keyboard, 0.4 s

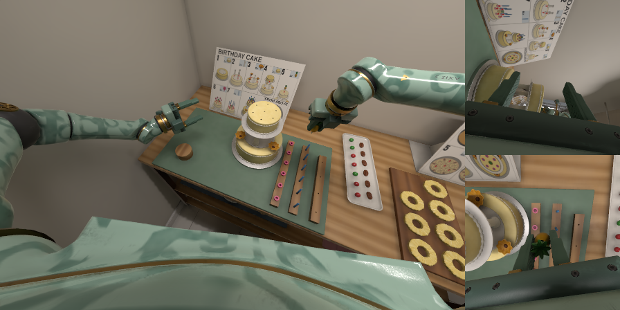R 286 399 368, 3 97 26, 99 1 -14, 24. L -138 419 478, 85 -1 53, -1 -100 0, 72. Base. Camera 614, 0 84 54, 100 0 0

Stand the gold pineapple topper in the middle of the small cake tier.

R> a69 r52 w24 x1
